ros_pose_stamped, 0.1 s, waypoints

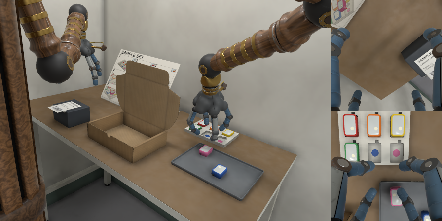R 633 -197 875, 29 0 -96, -68 -71 -21, 77, tips 0 -49 179, 48 0 179, 0 48 179, -49 0 179. L 476 439 968, 0 0 -100, 0 -100 0, 195, tips 0 110 179, 110 0 179, 0 -110 179, -110 0 179. Base. Camera -220 -588 1319, 75 54 -38, 61 -78 9
right_pose: {position: {x: 0.6333, y: -0.1973, z: 0.8749}, orientation: {x: -0.914, y: 0.379, z: -0.136, w: 0.059}}
right_gripper: {position: 0.0775}
right_thumb: {thumb_x: 0.0000, thumb_y: -0.0486, thumb_z: 0.1789}
right_index: {index_x: 0.0484, index_y: 0.0003, index_z: 0.1787}
right_middle: {middle_x: -0.0001, middle_y: 0.0485, middle_z: 0.1789}
right_ring: {ring_x: -0.0487, ring_y: 0.0001, ring_z: 0.1787}
left_pose: {position: {x: 0.4758, y: 0.4385, z: 0.9676}, orientation: {x: -1.000, y: 0.000, z: 0.001, w: 0.000}}
left_gripper: {position: 0.1954}
left_thumb: {thumb_x: 0.0000, thumb_y: 0.1098, thumb_z: 0.1788}
left_index: {index_x: 0.1097, index_y: 0.0000, index_z: 0.1788}
left_middle: {middle_x: 0.0000, middle_y: -0.1098, middle_z: 0.1788}
left_ring: {ring_x: -0.1098, ring_y: 0.0000, ring_z: 0.1788}
base: {forward: 0.0000, left: 0.0000, turn_left: 0.000}

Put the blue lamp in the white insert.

right_pose: {position: {x: 0.5834, y: -0.2440, z: 0.8744}, orientation: {x: -0.915, y: 0.372, z: -0.142, w: 0.064}}
right_gripper: {position: 0.0780}
right_thumb: {thumb_x: 0.0000, thumb_y: -0.0487, thumb_z: 0.1789}
right_index: {index_x: 0.0485, index_y: 0.0003, index_z: 0.1787}
right_middle: {middle_x: -0.0014, middle_y: 0.0487, middle_z: 0.1788}
right_ring: {ring_x: -0.0490, ring_y: 0.0000, ring_z: 0.1788}
left_pose: {position: {x: 0.4755, y: 0.4390, z: 0.9677}, orientation: {x: -1.000, y: 0.000, z: 0.001, w: 0.000}}
base: {forward: 0.0007, left: 0.0001, turn_left: 0.000}
